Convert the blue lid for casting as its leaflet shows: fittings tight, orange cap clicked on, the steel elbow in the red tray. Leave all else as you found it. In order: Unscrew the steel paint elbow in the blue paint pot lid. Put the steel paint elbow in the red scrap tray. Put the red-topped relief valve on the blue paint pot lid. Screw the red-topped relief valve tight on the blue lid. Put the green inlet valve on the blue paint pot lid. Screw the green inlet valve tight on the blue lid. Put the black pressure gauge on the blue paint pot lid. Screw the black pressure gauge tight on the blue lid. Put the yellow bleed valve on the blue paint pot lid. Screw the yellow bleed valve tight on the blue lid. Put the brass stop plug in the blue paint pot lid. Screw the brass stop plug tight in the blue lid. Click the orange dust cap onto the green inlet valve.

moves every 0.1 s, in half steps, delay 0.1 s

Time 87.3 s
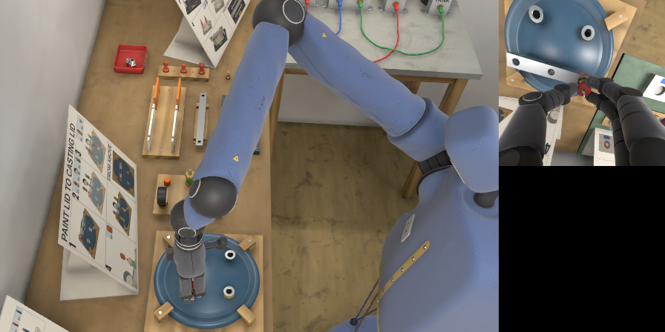C550 R485818421500600500514500401012t500482676i515516678m485517677e530700518

R502496498500598500500e483530508
R502498496500596500500
R502496496500596500500e484526504
R502496496500594500500
R502498496500588500500e498504496
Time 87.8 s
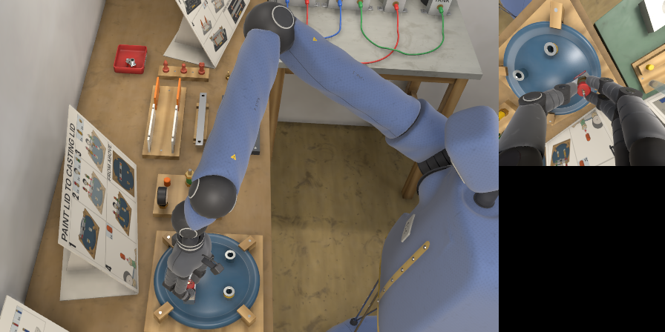C550 R486818421500600500431500428012t500482676i515516678m485517677e525708521

R500496496500578500500e515472486
R500496498500558500500e513474487
R500496498500526500500
hold
hold
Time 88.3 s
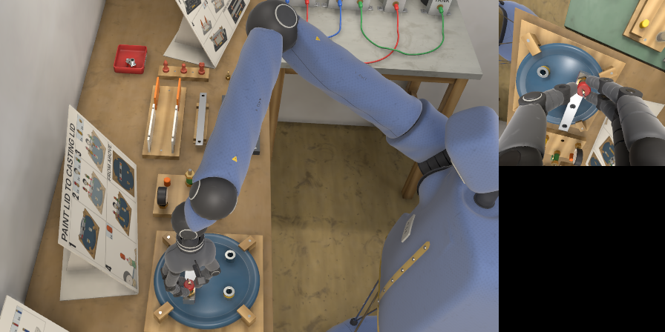C550 R486818420500600500404500471012t500482676i515516678m485517677e526706519

Rt500521491i500483494m500484494
Rt500507497i500494498m500495498
Rt500499500i500501500m500501500
R500496500502494500500t500498500i500502500m500502500
R500496500502474500500t500498500i500503500m500503500
R502498498500452502500t500497500i500504500m500504500
R502498500500428502500t500495500i500506499m500505500e511480495
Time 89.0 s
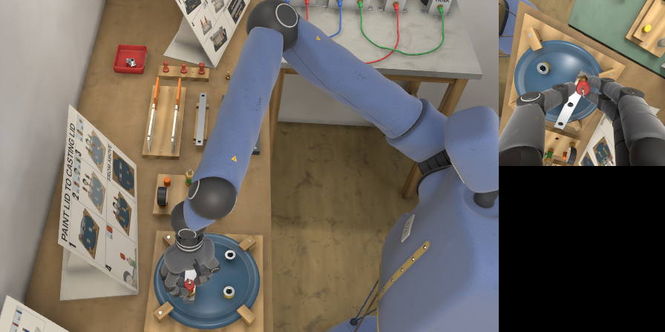C550 R485818420500600500409500459019t500478676i515519678m485520678e527705519

R502498500500410500500t500495500
R500498498500402500500t500498500i500503500e517472486
R498500498500400500500
R500498498500400500500e518470484
R500496500500398500500m500501500
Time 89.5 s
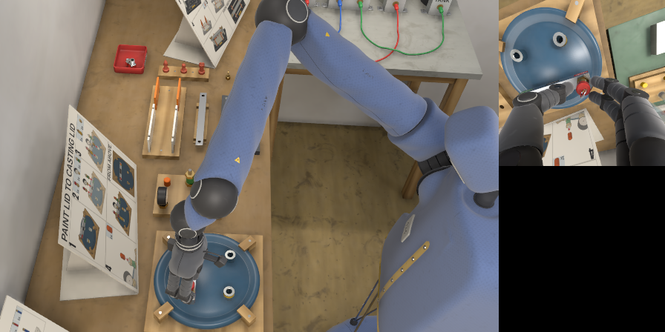C550 R485818421500600500471500404028t500474676i515525678m485524678e531698516

R498496500500400502500
R498498498500402502500e518472480
R500498496500400500500
R499496494500400500500e519470474
R500498496500400502500
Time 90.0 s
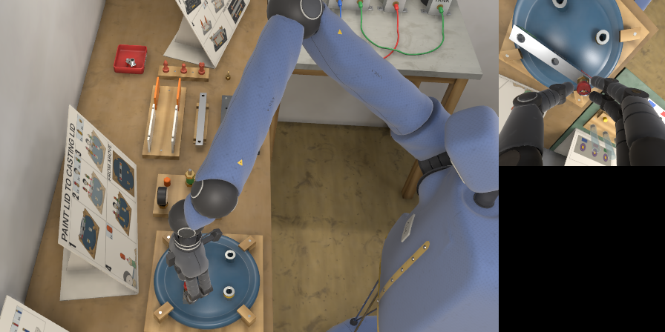C550 R484818421501600499561499421028t500474676i515525678m485525678e536689511

R500496496500400502500
R502498496500402500500e523472469
R501498494500398500500
R501496494500396502500
R502498496500396502500e524472465
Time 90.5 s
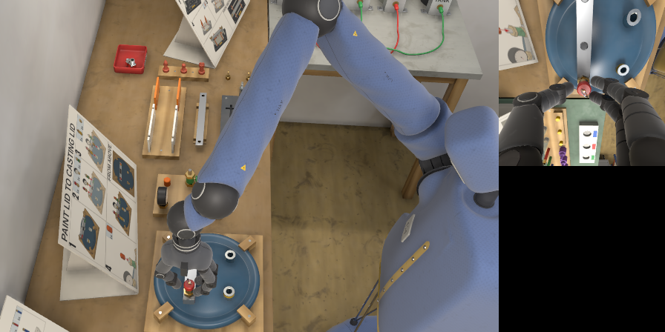C550 R484818420501600500600499503028t500474676i515525678m485525678e543680503

R504498496500396500500
R504498496500396500500
R504498496500394500500e528474461
R504496498500394500500
R506496497500396502500
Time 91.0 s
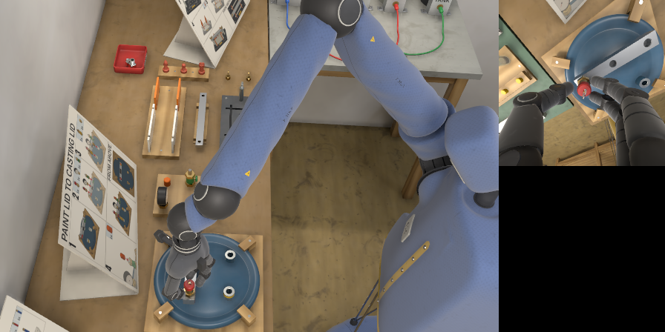C550 R484818419501600500553499585028t500474676i515525678m485525678e551672493

R504498498498396502500e528478461
R504498498500396500500
R504498498500400500500e519490468
R504498498500416500500e495506507
R502498500500440500500e477516531
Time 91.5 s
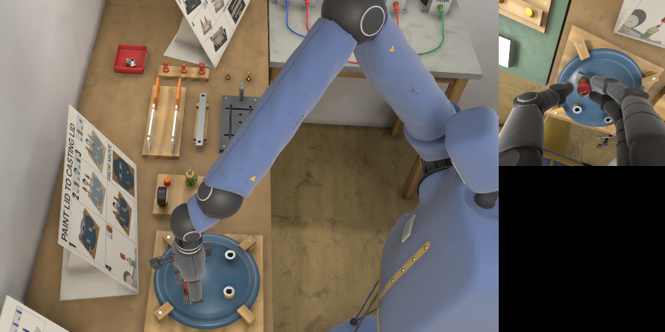C550 R485818419500600501461499592028t500474676i515525678m485525678e559666482

R500498502500470500500
hold
hold
hold
R502498498
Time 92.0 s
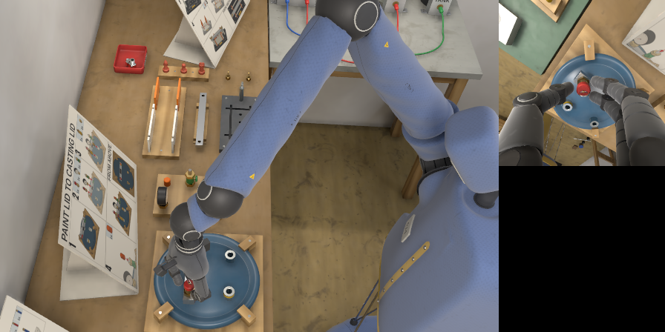C550 R485818419500600500443500582028t500474676i515525678m485525678e557668486

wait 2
Rt500505500i500495500m500496500e489508511
R504498498500502500500e482512520
Ri500495500m500496500e482514522
R502498498500502500500t500505500i500495500m500496500
Ri500495500m500496500e489510509
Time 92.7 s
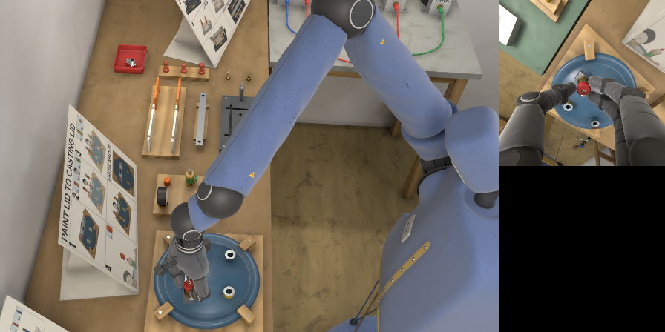C550 R485818419500600500444500583019t500479676i515520678m485521678e555669489

R502498498500502500500t500499500i500498500m500496500
R502498498t500505498i500495498m500496499
R502498498500502500500t500516493i500487495m500489496
Rt500527487i500480491m500481492
R502498498500510500500t500528486i500478491m500479491
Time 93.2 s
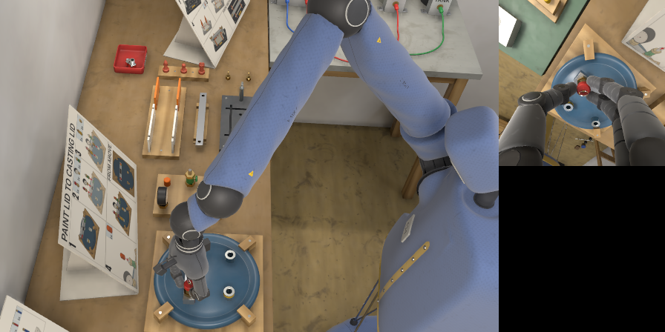C550 R485818419500600500446500584014t500481676i515517678m485518678e554670491

R502496498500546500500t500528486i500478491m500479491
R500496498500584500500
R500496498500602500500m500478491e467528532
R500496498500604500500
R500496498500604500500
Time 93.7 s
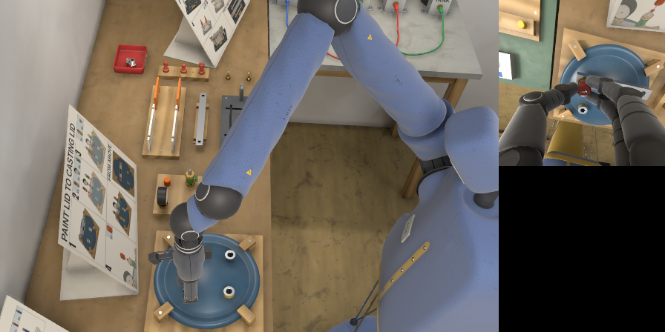C550 R485818419500600500495500600012t500483676i515516678m485518678e549674496

R500496500500606500500e467536532
R500496500500604500500
R500496500500602500500
R502498500500602500500e471534525
R502496500500600500500
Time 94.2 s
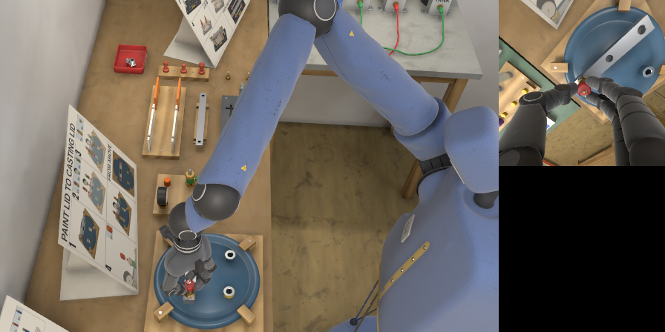C550 R484818420500600500580500559012t500483676i515516678m485518678e541683506

R502496500500602500500
R502498500500600500500e474536523
R502498500500600500500
R504496498500600500500e476534521
R504498500500600500500
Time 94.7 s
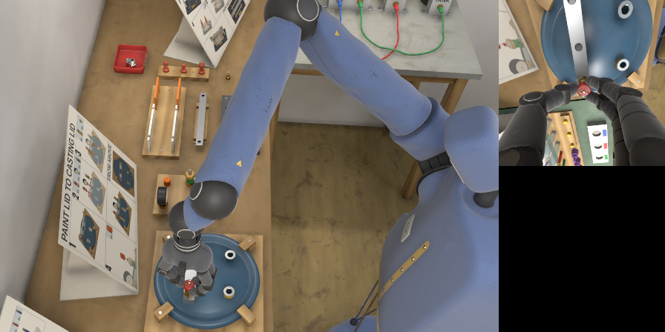C550 R484818420500600500595500470012t500483676i515516678m485518678e534692512

R504498498500598500500e485524512
R504496498500592500500e493514507
R504498498500588500500
R502498498500588500500e483526512
R504496498500592500500
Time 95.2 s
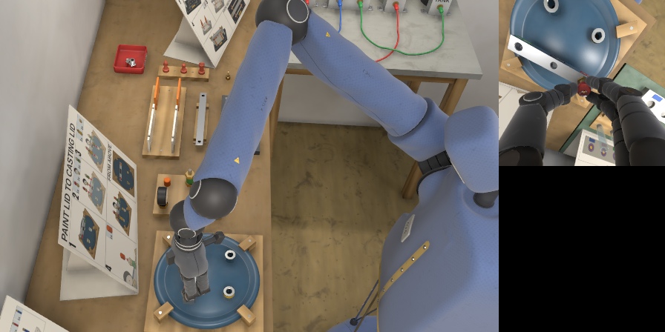C550 R485818421500600500536500407011t500483676i515516678m485518678e531698516

R504498496500596500500e483530512
R502498496500598500500
R502498496500596500500e483530508
R502498496500590500500e498502498
R500498496500580500500t500527487i500483492m500477490e513474487
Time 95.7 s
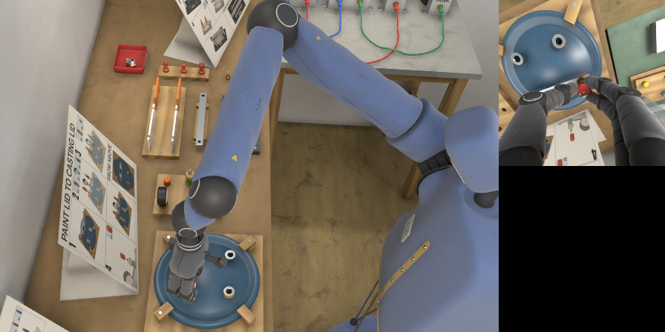C550 R486818421500600499452500412011t500483676i515513677m485519678e526706520

R498496500502554500500i500486493m500475489
R496496502500522500500i500489494
hold
hold
Rm500473488
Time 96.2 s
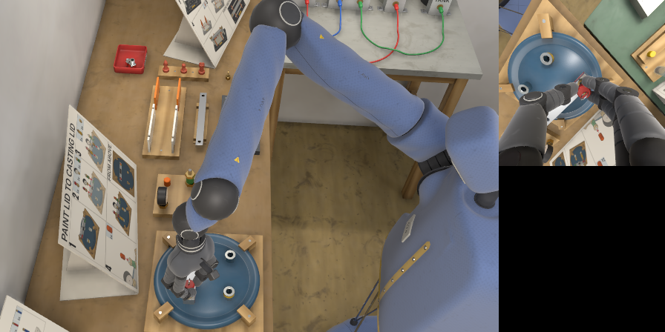C550 R486818420500600499422500437009t500483676i515509676m485520678e528703518

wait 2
Rt500518492i500493497m500482493
Rt500504499i500498500m500495499
Rt500499500i500501500m500501500
Rt500498500i500502500m500502500
Rt500497499i500504499m500503499
Rt500495500i500509500m500505500
Rt500488500i500519500m500509500
Ri500521500m500505500
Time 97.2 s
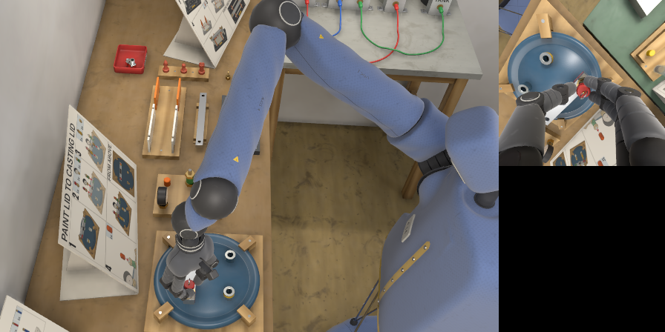C550 R486818420500600499422500438018t500478676i515514677m485524678e528703519

Rt500494500i500519500
Ri500505501
Ri500498501
Ri500495501
R502492498
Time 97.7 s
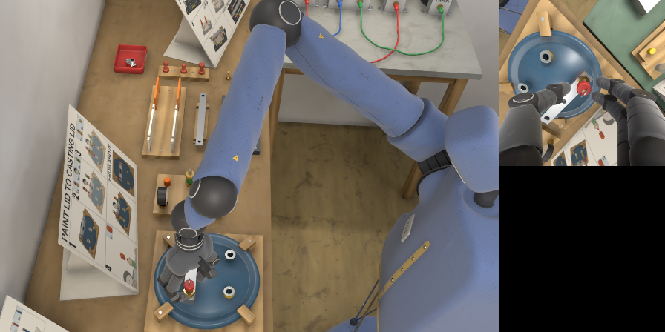C550 R486818421500600499422500438040t500469676i515533678m485529678e528702519

R502478498
R502458504500494502500e518474500
R502434520501474508500e538452518
R501426542501450512500e553444540
R499450564502426518500e556452564
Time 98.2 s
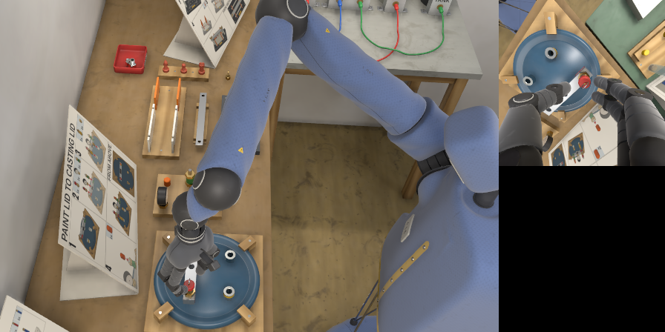C550 R485810423498600500427498431038t500469676i515530678m485529678e533696520

R499480579506410521500e555464578
R497492583511406525500e555472580
R497492581515406526500e557476580
R499490577517410524500e557480574
R498492575521412522500e554486570
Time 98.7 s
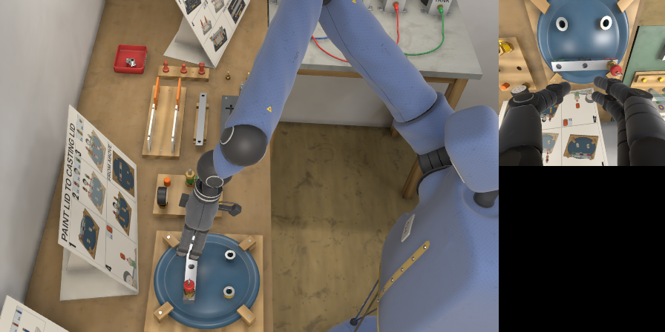C550 R484803443478598497500497400038t500469676i515530678m485529678e549685540

R498494575524416519500e552492569
R498496573526418515500e547496561
R498496573527420511500e545496557
R496498571529420507500e540500552
R498498569528422503500e535502542
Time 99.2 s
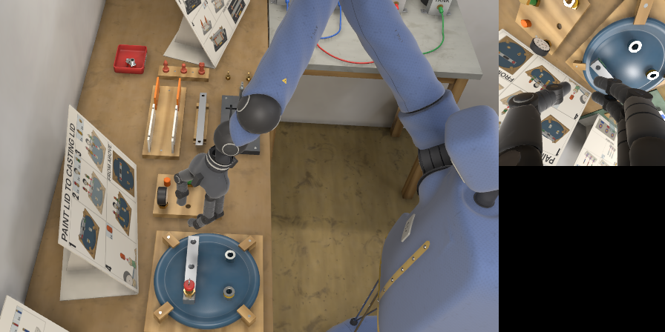C550 R483802464467594494570521431038t500469676i515530678m485529678e564682557

R497500565528426499500e530500535
R495500565528426495500e523500528
R495502565527426491500e518500518
R495504563525426489500e513496509
R493504563523428487500e510494503
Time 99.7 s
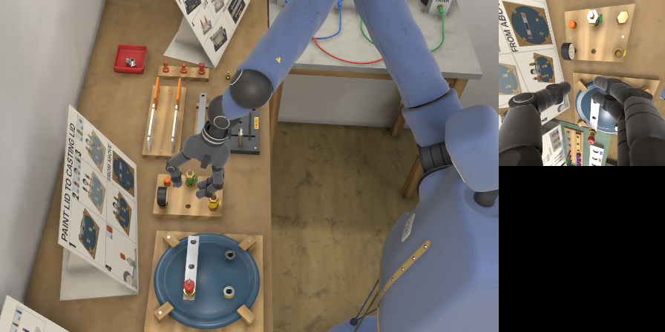C550 R482802483473596496596527501038t500469676i515530678m485529678e572682566

R493504563521426486500e506494495
R495508561520424484500e499494490
R497518559516420484500e492496487
R496526553513420487500e488498485
R496536551511416487500e484500484
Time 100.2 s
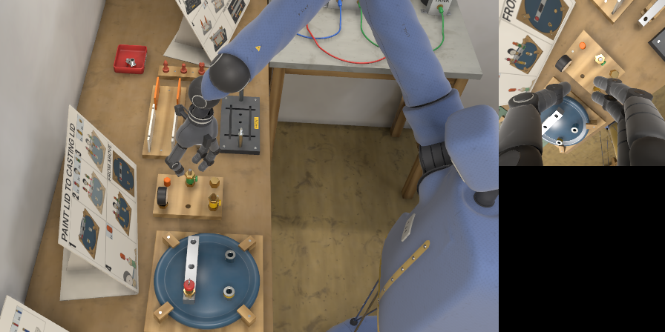C550 R480806500489599499574509567038t500469676i515530678m485529678e574680565

R497548547509414489500e476506485
R498554538505418489500e473514491
R497542527503436494500e473526509
R500524516502460498500e480532520
R503510506e488522515
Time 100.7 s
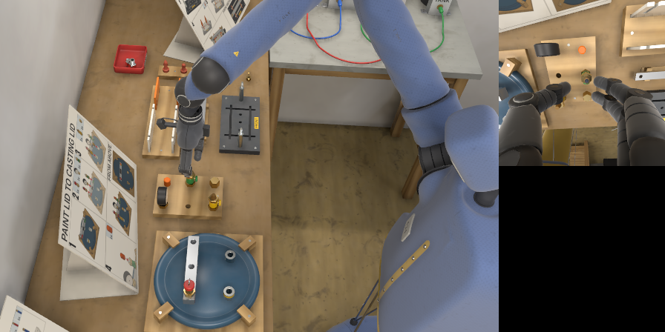C550 R479818512500600500510500600038t500469676i515530678m485529678e568682562

R502500500500496500500
hold
hold
R502498498
hold
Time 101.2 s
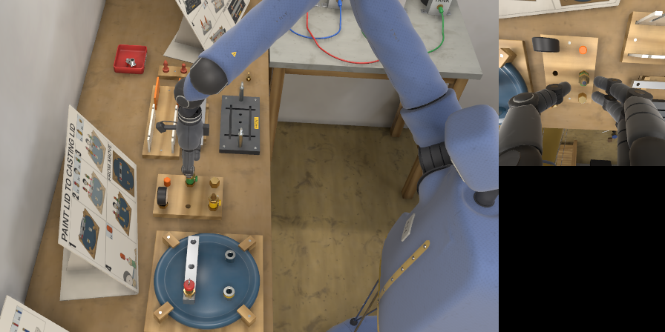C550 R479820513500600500502500600038t500469676i515530678m485529678e567684564

hold
R502508498e489516509
R500522498500498500500e480534520
R500538500500496500500e472556535
R500548500e467572546
R502542500502498500500e470564538
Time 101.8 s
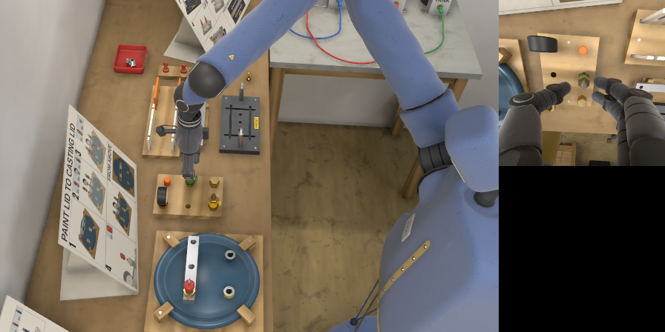C550 R479824513500600500500500600038t500469676i515530678m485529678e564690569

R502528500e479546525
R502510498
R504500496
hold
hold
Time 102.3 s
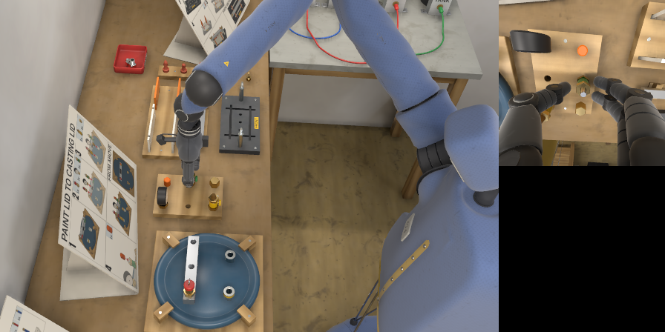C550 R479831514500600500500500600038t500469676i515530678m485529678e560699574

hold
Re497516510
R502498496
hold
R502496496
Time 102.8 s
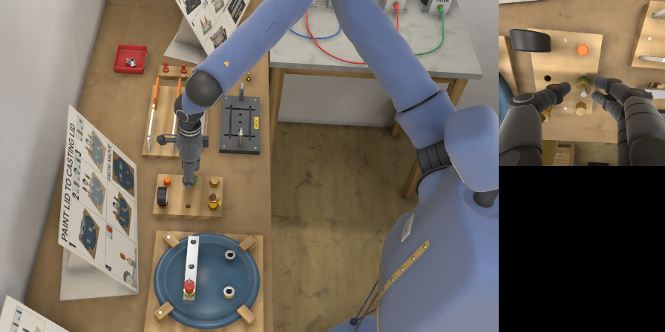C550 R479832513500600500500500600038t500469676i515530678m485529678e560701575

hold
hold
Rt500503500i500496500m500496500
Rt500504500i500495500m500495500
Ri500495500
Rt500504500i500495500m500495500
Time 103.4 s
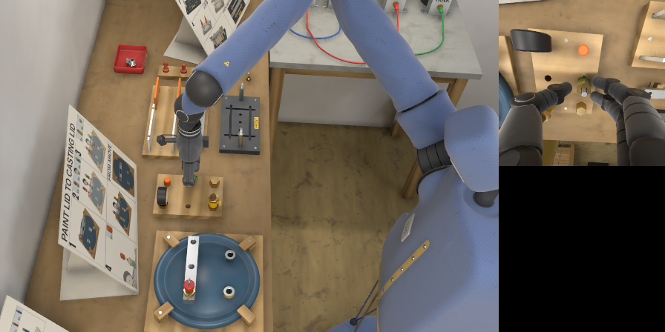C550 R479832513500600501500500600032t500472676i515526678m485526678e560701575

Rt500504500i500495500m500495500
Ri500495500m500495500
Rt500504500i500495500m500495500
Rt500504501i500495500m500495500
Ri500495500m500495500
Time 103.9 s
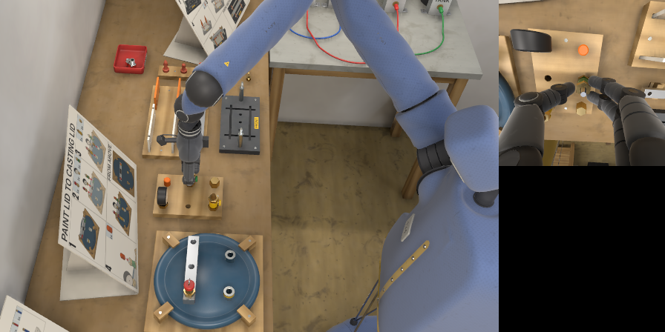C550 R479832513500600501500499600020t500477676i515520678m485520678e560701575

Rt500504498i500496498m500496498
Rt500515493i500488495m500488495
Rt500525487i500481491m500481491
R502494498t500527487i500479491m500479491e497514510
R502482498t500527487i500478491m500478491e498520520
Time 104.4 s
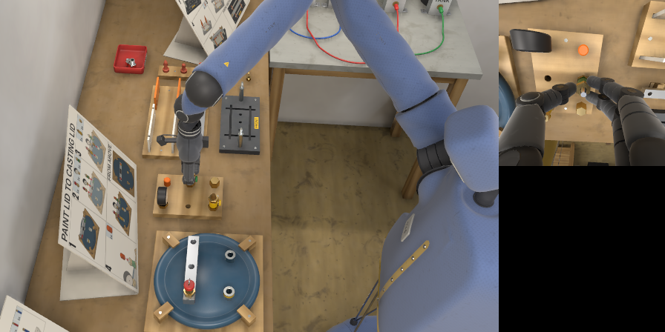C550 R479832513500600501500499600015t500480675i515517677m485517677e560701575

R502464498e502518522
R502432498t500526488
R503406494
R504390479
R505396459
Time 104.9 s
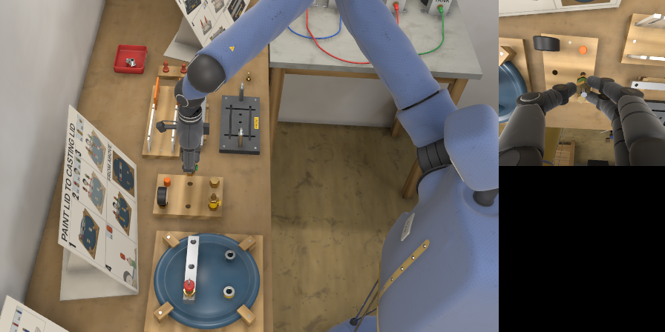C550 R480816513500600500500500600015t500480675i515517678m485517677e564699578

R508430425e493464455
R510468392e469478443
R512490376e457488438
R514496376e455492439
R516496377e457496438
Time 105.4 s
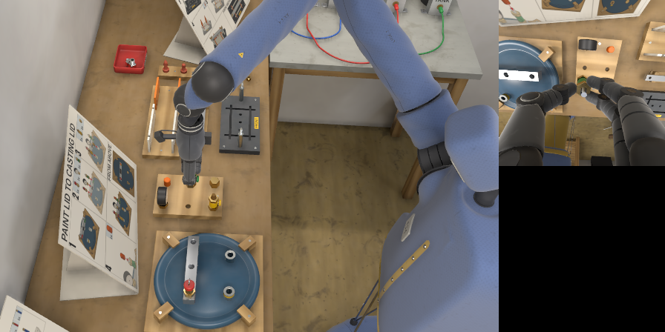C550 R482804488500600501500499600015t500480675i515517678m485517678e560690564

R516496377498500500500e456498434
R513498382e458500434
R512500396e463502440
R510506428e471506461
R506510461
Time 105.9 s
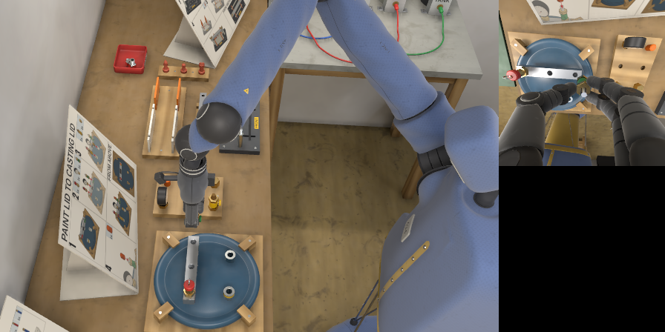C550 R485804458500600501500499600015t500480675i515517678m485517678e549688546

R502506486
hold
hold
hold
hold
hold
